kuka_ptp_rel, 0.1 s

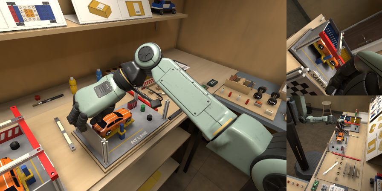R joints 49 -8 115 45 -81 -92, 456 -202 935, 37 -23 -90, 77 62 15, 13, tips 19 39 149, 31 72 150, 8 72 150, -13 49 76. Torso joints 763. Base. Camera 326 148 1292, -6 -82 -57, -100 2 8

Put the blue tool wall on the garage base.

PTP_REL {A1 0.00, A2 0.04, A3 0.26, A4 -0.03, A5 -0.22, A6 0.22}
GRIP(15.1)
SET_index({index_x 0.0, index_y 1.0, index_z -0.1})
SET_middle({middle_x 0.0, middle_y 1.1, middle_z 0.0})
SET_ring({ring_x 0.0, ring_y -0.9, ring_z 1.5})
